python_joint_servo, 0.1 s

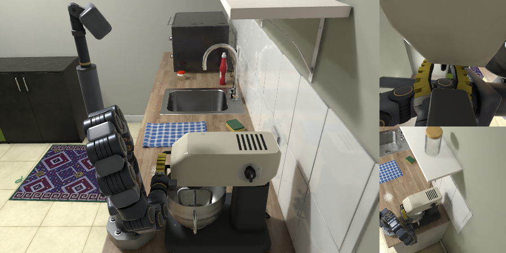R joints 84 12 9 35 14 30 -75, 115 -53 289, 34 94 1, -1 1 -100, 35. Camera -9 -699 819, 26 81 -52, 95 -32 -2
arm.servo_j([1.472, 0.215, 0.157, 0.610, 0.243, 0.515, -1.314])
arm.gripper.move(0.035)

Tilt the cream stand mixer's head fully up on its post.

arm.servo_j([1.476, 0.215, 0.156, 0.610, 0.241, 0.516, -1.315])
arm.gripper.move(0.000)
